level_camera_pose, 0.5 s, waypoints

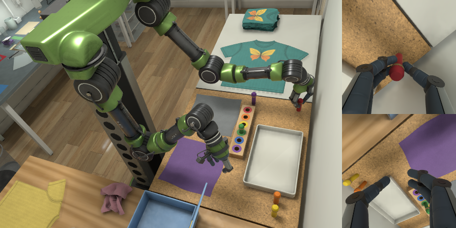R -4 912 536, 0 100 1, -62 -1 79, 34, tips 0 -26 145, 12 25 147, -12 25 147. L 401 1023 886, 0 100 0, 95 0 31, 10, tips 0 14 145, 12 -12 147, -12 -14 147. Camera 1096, -15 73 66, 98 20 0
R499728384500600501438499579034t500500500i500500500m500500500 L600756471500600500595500531010t500500500i500500500m500500500

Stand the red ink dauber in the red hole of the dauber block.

Rt500501500 L579743474500600500595500530000t500490496i500509497m500509497
